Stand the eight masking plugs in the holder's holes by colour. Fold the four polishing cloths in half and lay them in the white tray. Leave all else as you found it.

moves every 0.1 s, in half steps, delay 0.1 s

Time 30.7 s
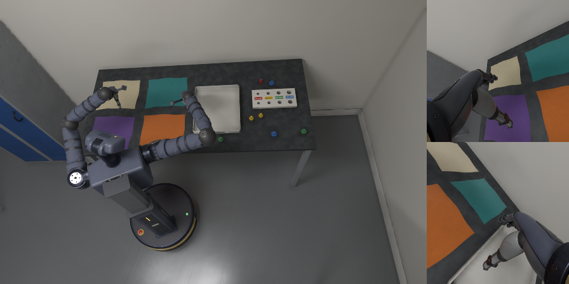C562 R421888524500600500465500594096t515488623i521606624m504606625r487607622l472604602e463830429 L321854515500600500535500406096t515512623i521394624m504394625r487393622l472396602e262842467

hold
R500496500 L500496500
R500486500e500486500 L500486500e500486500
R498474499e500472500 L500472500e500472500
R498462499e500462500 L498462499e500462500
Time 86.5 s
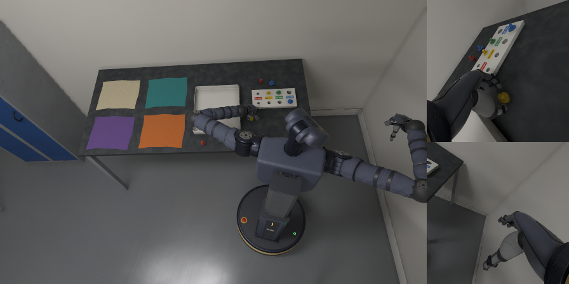C562 R701851441500600500527500596096t515488623i521606624m504606625r487607622l472604602e678793340 L525924516500600500444500417040t515481625i524426625m507425625r490460566l479461559e445842465

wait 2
Lt500494500i500505500m500504500
hold
Li500505500m500504500
Lt500495500i500505500m500504500
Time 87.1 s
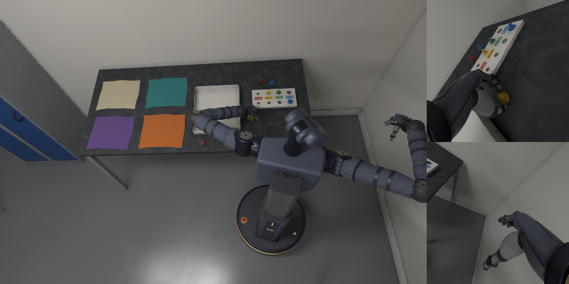C562 R701851441500600500527500596096t515488623i521606624m504606625r487607622l472604602e678793340 L525924516500600500444500417031t515476625i524430625m507429625r490460566l479461559e445842465

Lt500496500i500505500m500504500
Lt500495500i500505500m500504500
Lt500495500i500505500m500504500
Lt500495500i500505500m500504500
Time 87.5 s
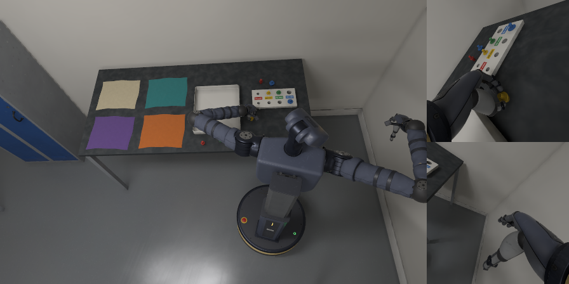C562 R701851441500600500527500596096t515488623i521606624m504606625r487607622l472604602e678793340 L525924516500600500444500417021t516471625i524436625m507433625r490460566l479461559e445842465

Lt499495500i500505500m500504500
Lt499495500i500505500m500504500
Lt500495500i500505500m500504500
Lt500495500i500506500m500505500
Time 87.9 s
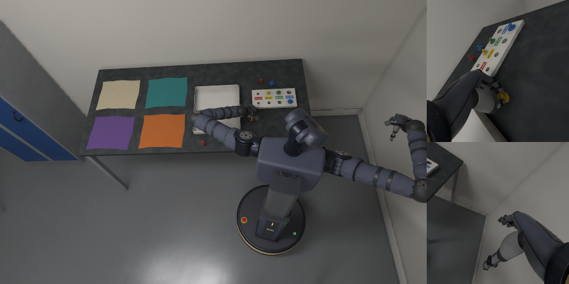C562 R701851441500600500527500596096t515488623i521606624m504606625r487607622l472604602e678793340 L525924516500600500444500417010t515465625i524442626m507438625r490460566l479461559e445842465

Lt500500499i499501499m500505500
Li499500499m500505500
Lt501494499i499504499m500501500
Lt501487497i499507499m499501499r500500499l500500499
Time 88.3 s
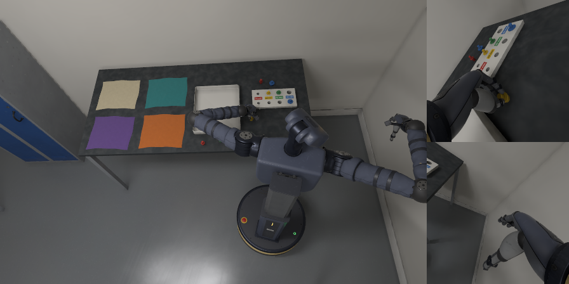C562 R701851441500600500527500596096t515488623i521606624m504606625r487607622l472604602e678793340 L525924516500600500444500417008t515466625i524443625m507443626r490460566l479461559e445842465

L500500500t501485496i499508498m499502498r500500497l501500497
L500498500m500504498
L499492502i498508497r500500497l501499497
L500482500r500500497l501499497
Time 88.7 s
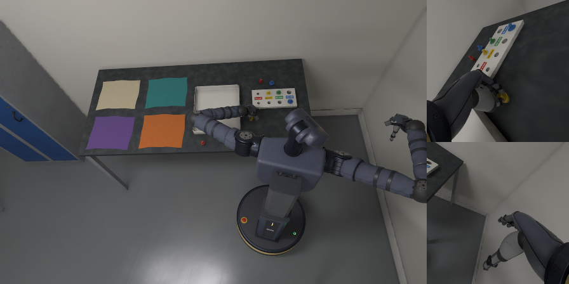C562 R701851441500600500527500596096t515488623i521606624m504606625r487607622l472604602e678793340 L525923516500600500444500417005t513463624i525444626m506442625r490460563l479461557e445841465

L500472500t503488496m499505497e496482499
L502462501r500500497l500500498
L505452504l500500498
L509452508t504488496i498508497m500505498r500499497l500500498
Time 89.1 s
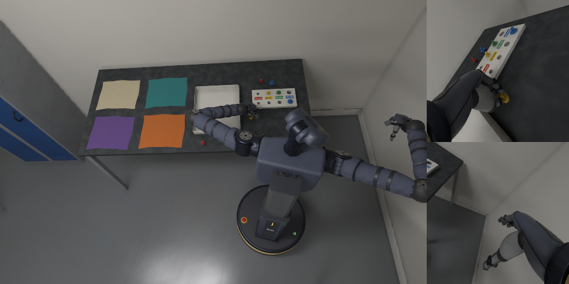C562 R701851441500600500527500596096t515488623i521606624m504606625r487607622l472604602e678793340 L526915516500600500444500417005t513463624i524444626m506442625r490460559l479460554e444838465

L514456511t504487496l500499498
L523468522500502500500
L536486532i498509497m500506498r500499499
L548498545500502500500l500499499
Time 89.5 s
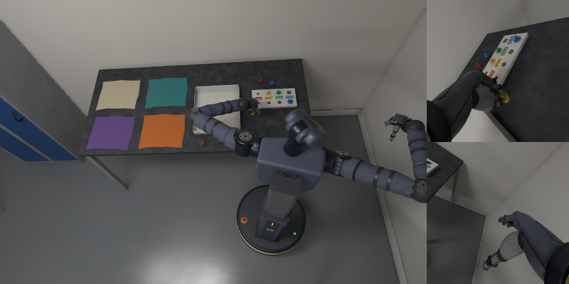C562 R701851441500600500527500596096t515488623i521606624m504606625r487607622l472604602e678793340 L530908520500600500444500417005t514463624i524444626m506442625r490459557l479459552e447837469

L561500555500502500500t504486496r499499499
L570500563500504500500r499499499e566504562
L573500565t504484495m500506497
L568498562r500499499
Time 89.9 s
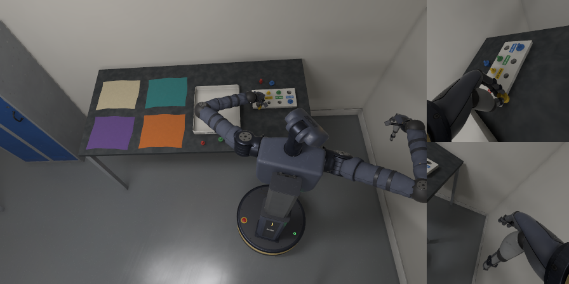C562 R701851441500600500527500596096t515488623i521606624m504606625r487607622l472604602e678793340 L543909532500600499442500419004t514463625i525444626m506442625r490458556l478458551e460838482

L559498551500502500500i497510497
L544504541i497510496
L530512530503502500500
L519518518
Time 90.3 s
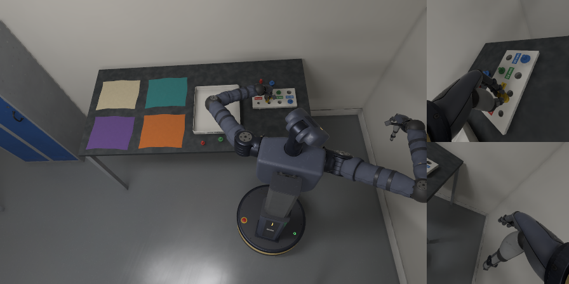C562 R701851441500600500527500596096t515488623i521606624m504606625r487607622l472604602e678793340 L555909543500600499441499420004t514463625i524444626m507442625r490457556l478458551e472840488

L512522510
L506520505
L502516501
L500510500
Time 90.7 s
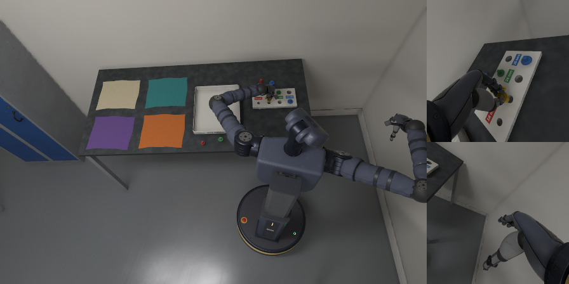C562 R701851441500600500527500596096t515488623i521606624m504606625r487607622l472604602e678793340 L557913545500600500440500420004t514463625i524444626m507442625r490457556l478458551e474843489

hold
hold
L498500499
hold
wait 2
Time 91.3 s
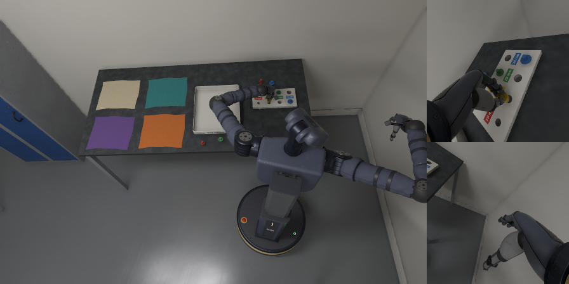C562 R701851441500600500527500596096t515488623i521606624m504606625r487607622l472604602e678793340 L557915545500600500440500420004t514463625i524444626m507442625r490457556l478458551e474843489

L500502500500500497500
L498506499501500496500
L498508499504500493500
L500510497505500491500
L498512496
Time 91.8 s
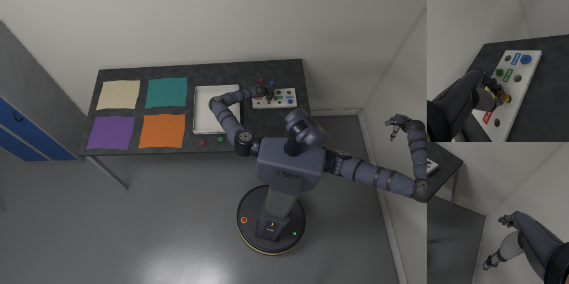C562 R701851441500600500527500596096t515488623i521606624m504606625r487607622l472604602e678793340 L557916545504600502440504420004t514463625i524444626m507442625r490457556l478458551e473845488

L500510497
L500510500
L502512501
L500512500
